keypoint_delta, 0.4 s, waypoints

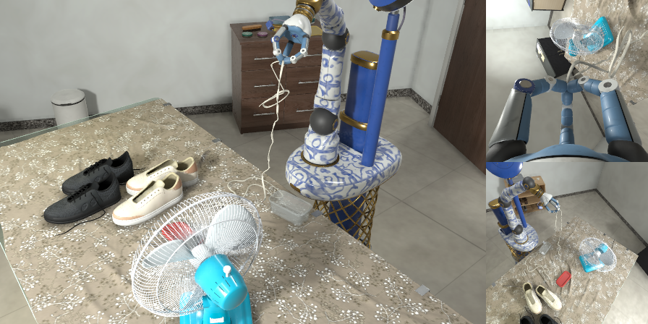R 112 492 1255, -39 60 -70, 74 66 16, 0, tips 0 -8 134, 6 5 134, -7 4 134. Camera 1154, 0 55 83, 100 0 0

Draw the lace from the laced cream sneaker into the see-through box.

R533465566505496494492493499t500508494i490493491m510494492
